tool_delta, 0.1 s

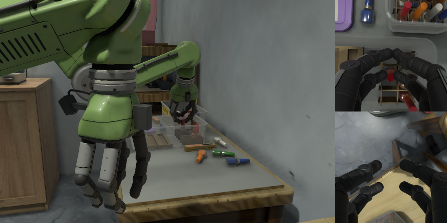R -71 203 337, -1 100 0, 38 0 92, 24, tips 18 -20 147, 18 20 147, -18 20 146, -18 -20 146. L 55 245 935, -3 91 42, 97 -7 24, 0, tips 18 8 146, 18 -5 146, -18 -13 147, -18 11 147. Base. Camera 337, 0 23 97, 100 -1 0

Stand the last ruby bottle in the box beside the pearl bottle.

R500500500500500500501t500500500i500500500m500500500r500500500 L500500500t500498499i500504499m500505498r500495498 B500500500
